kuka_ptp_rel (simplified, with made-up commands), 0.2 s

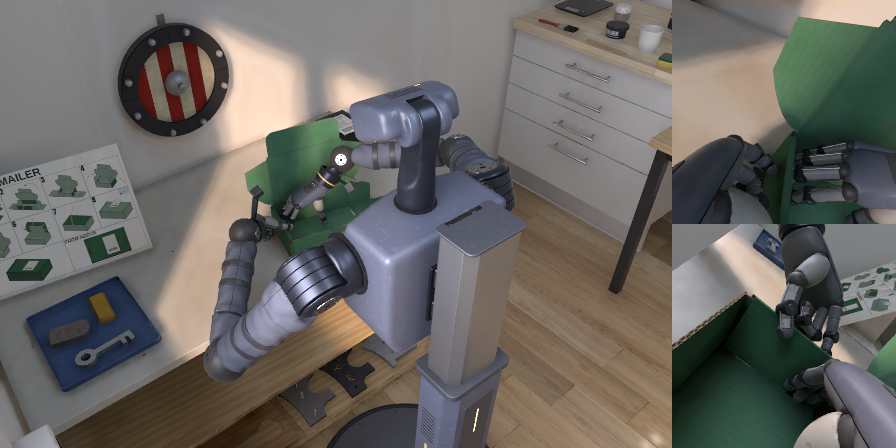R joints 67 36 -81 85 100 -46 -42, 555 -57 22, 3 13 -99, 21 97 13, 96, tips 15 -13 123, 20 104 125, 3 100 127, -12 105 122, -28 104 102. L joints 26 27 -34 109 45 -59 77, 538 19 73, -3 -85 -52, -95 -13 28, 33, tips 16 -23 124, 12 -97 124, 6 -43 72, -10 -40 64, -21 -39 58. Torso joints 629. Base. Camera -621 634 1143, 64 -43 -64, -58 -81 -3

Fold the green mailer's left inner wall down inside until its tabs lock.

R: PTP_REL {A1 -0.24, A2 0.06, A3 0.04, A4 -0.12, A5 0.04, A6 0.07, A7 -0.31}
R: GRIP(95.9)
R: SET_index({index_x -0.3, index_y 0.6, index_z -1.2})
R: SET_middle({middle_x 0.2, middle_y 2.4, middle_z -0.9})
R: SET_ring({ring_x -0.2, ring_y 1.8, ring_z -0.5})
L: PTP_REL {A1 -0.87, A2 0.01, A3 -0.14, A4 -0.20, A5 -0.73, A6 1.29, A7 -0.50}
L: GRIP(3.3)
L: SET_thumb({thumb_x 1.2, thumb_y -14.5, thumb_z -6.1})
L: SET_index({index_x 2.6, index_y 15.7, index_z -7.1})
L: SET_middle({middle_x 0.0, middle_y -0.1, middle_z -1.7})
L: SET_ring({ring_x 0.0, ring_y 0.0, ring_z -1.7})
L: SET_little({little_x 0.8, little_y -1.0, little_z -1.2})
